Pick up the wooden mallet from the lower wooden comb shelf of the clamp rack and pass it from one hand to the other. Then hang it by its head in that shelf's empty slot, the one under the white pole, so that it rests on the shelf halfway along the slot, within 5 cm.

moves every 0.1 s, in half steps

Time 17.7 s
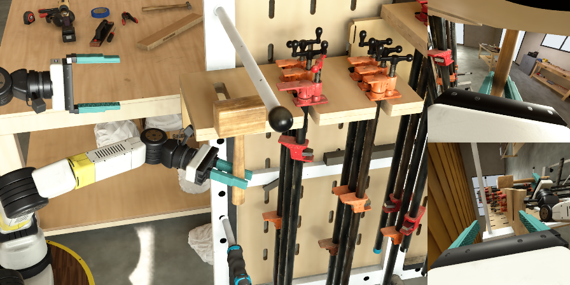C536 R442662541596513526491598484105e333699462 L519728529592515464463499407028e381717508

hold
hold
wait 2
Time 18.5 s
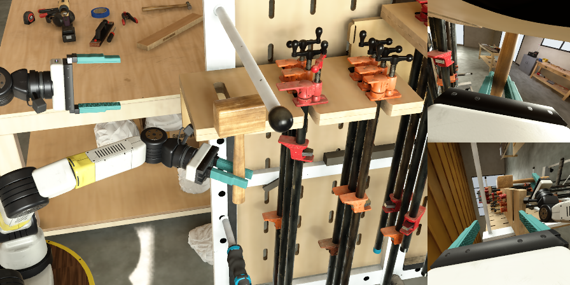C536 R442662542596513526491598484105e334699462 L519727529592515464463500407028e381717508

L493496517
L491498530
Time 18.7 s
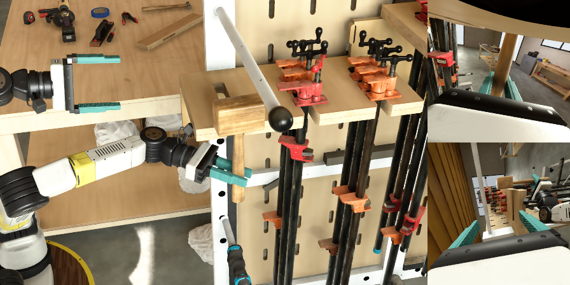C536 R442662541596513526491598484105e334699462 L519727531592514464463500407028e381717509

L489498536
L489498536
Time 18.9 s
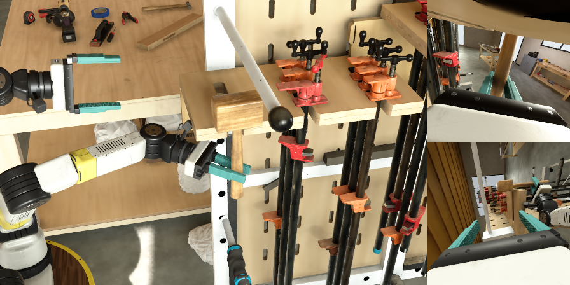C536 R442662542596513526491598484105e334699462 L518727535592514464463500407028e382716510

L488498538
L488498545
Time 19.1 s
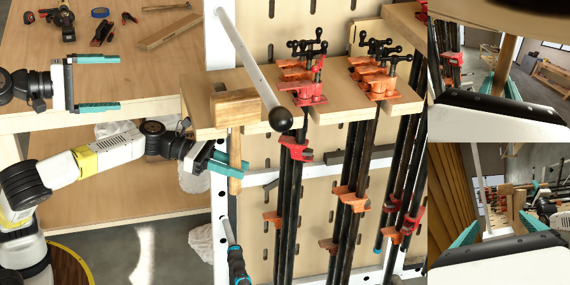C536 R442662542596513526491598484105e334699462 L517727538592514464463500407028e383715512

L484496557
L483496569
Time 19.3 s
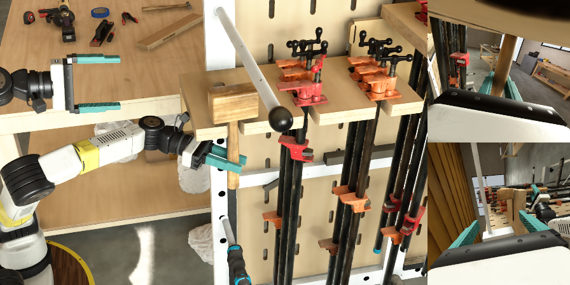C536 R442662542596513526491598484105e334699462 L515727546592514464463500407028e383714515

L482498578e521488539
L481498579e522490542
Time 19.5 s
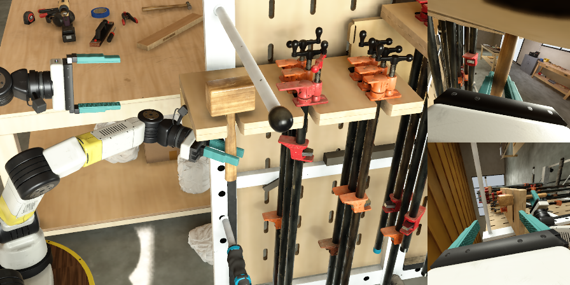C536 R442662542596513526491598484105e334699462 L514727555592514464463500407028e386712520

L481500577e521488544
L482502571e519490543
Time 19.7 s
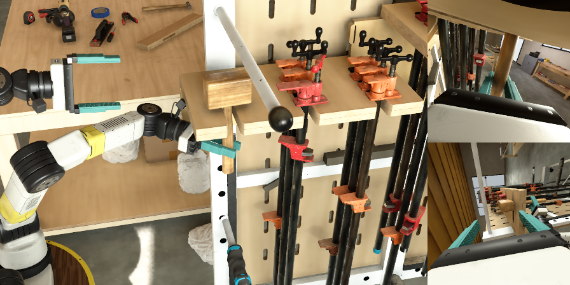C536 R442662542596513526491598484105e333699462 L512728563592514464463500407028e387711524

L487510547
L492516521
